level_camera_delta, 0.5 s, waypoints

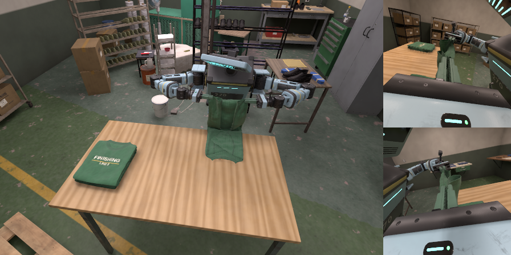R 138 734 1173, 97 -1 -23, -23 -6 -97, 4. L 370 738 1140, -100 0 6, 6 7 100, 6. Base. Camera 1045, 1 65 76, 100 -1 0

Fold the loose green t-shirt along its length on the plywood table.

R491542443526500495499 L492542443526500498499 B500500500
